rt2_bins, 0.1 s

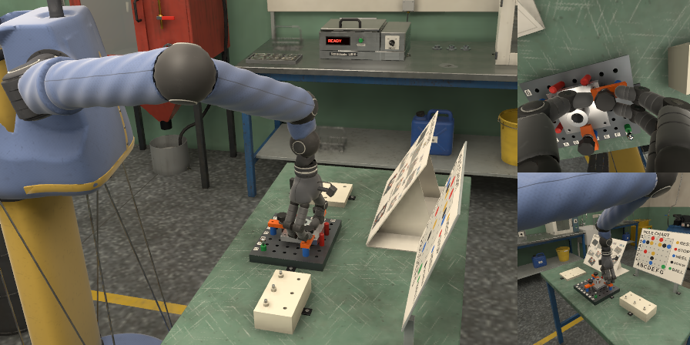R 751 -194 76, 1 0 -100, -48 -88 0, 32, tips 0 -28 158, 15 26 160, -15 26 160. Base. Camera 871 -1678 945, -15 90 -42, 99 14 -6

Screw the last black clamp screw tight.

0 128 128 128 127 128 166 203 128 128 128 128 128 128 128 128 128 128 128 128
